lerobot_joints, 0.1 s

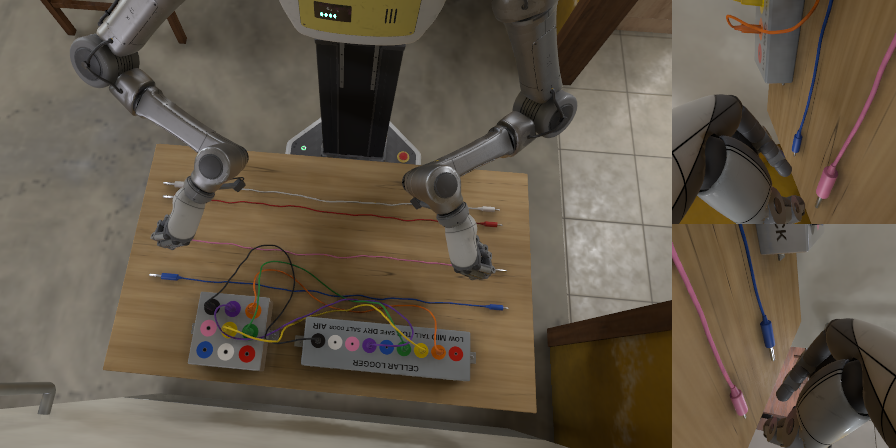R joints 13 52 -59 119 -19 -98 46, 481 -395 54, 2 -75 -66, 100 3 0, 9, tips 16 33 135, 17 69 135, 6 47 80, -11 43 71. L joints 7 32 -48 115 -32 -100 28, 483 323 55, 2 75 -66, -100 3 0, 11, tips 15 -31 134, 17 -70 136, 7 -47 80, -11 -44 71. Torso joints 831. Base. Camera 748 27 1045, -31 -4 -95, -10 99 -1
{"right_j1.pos": 13.3, "right_j2.pos": 52.2, "right_j3.pos": -58.6, "right_j4.pos": 119.1, "right_j5.pos": -18.5, "right_j6.pos": -97.9, "right_j7.pos": 45.6, "right_grip.pos": 9, "right_thumb_x.pos": 15.6, "right_thumb_y.pos": 33.0, "right_thumb_z.pos": 134.5, "right_index_x.pos": 16.7, "right_index_y.pos": 69.0, "right_index_z.pos": 135.1, "right_middle_x.pos": 6.4, "right_middle_y.pos": 47.2, "right_middle_z.pos": 79.9, "right_ring_x.pos": -10.6, "right_ring_y.pos": 43.3, "right_ring_z.pos": 71.1, "left_j1.pos": 7.5, "left_j2.pos": 32.4, "left_j3.pos": -47.7, "left_j4.pos": 115.3, "left_j5.pos": -31.8, "left_j6.pos": -99.5, "left_j7.pos": 28.4, "left_grip.pos": 11, "left_thumb_x.pos": 15.4, "left_thumb_y.pos": -31.2, "left_thumb_z.pos": 134.0, "left_index_x.pos": 16.7, "left_index_y.pos": -70.4, "left_index_z.pos": 135.9, "left_middle_x.pos": 6.9, "left_middle_y.pos": -47.1, "left_middle_z.pos": 80.1, "left_ring_x.pos": -10.7, "left_ring_y.pos": -43.6, "left_ring_z.pos": 71.3, "t1.pos": 830.8, "forward.pos": 0.0, "left.pos": 0.0, "turn_left.pos": 0.0}

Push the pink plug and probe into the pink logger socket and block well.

{"right_j1.pos": 13.7, "right_j2.pos": 50.7, "right_j3.pos": -60.3, "right_j4.pos": 116.4, "right_j5.pos": -21.0, "right_j6.pos": -98.4, "right_j7.pos": 45.5, "right_grip.pos": 9, "right_thumb_x.pos": 15.3, "right_thumb_y.pos": 32.2, "right_thumb_z.pos": 134.6, "right_index_x.pos": 16.1, "right_index_y.pos": 69.1, "right_index_z.pos": 135.2, "right_middle_x.pos": 6.2, "right_middle_y.pos": 47.2, "right_middle_z.pos": 80.1, "right_ring_x.pos": -10.6, "right_ring_y.pos": 43.3, "right_ring_z.pos": 71.2, "left_j1.pos": 7.7, "left_j2.pos": 31.8, "left_j3.pos": -49.1, "left_j4.pos": 112.3, "left_j5.pos": -34.0, "left_j6.pos": -99.5, "left_j7.pos": 29.2, "left_grip.pos": 11, "left_thumb_x.pos": 15.7, "left_thumb_y.pos": -30.7, "left_thumb_z.pos": 134.7, "left_index_x.pos": 16.6, "left_index_y.pos": -70.4, "left_index_z.pos": 135.9, "left_middle_x.pos": 6.9, "left_middle_y.pos": -47.2, "left_middle_z.pos": 80.0, "left_ring_x.pos": -10.7, "left_ring_y.pos": -43.6, "left_ring_z.pos": 71.4, "t1.pos": 830.5, "forward.pos": 0.0, "left.pos": 0.0, "turn_left.pos": 0.0}
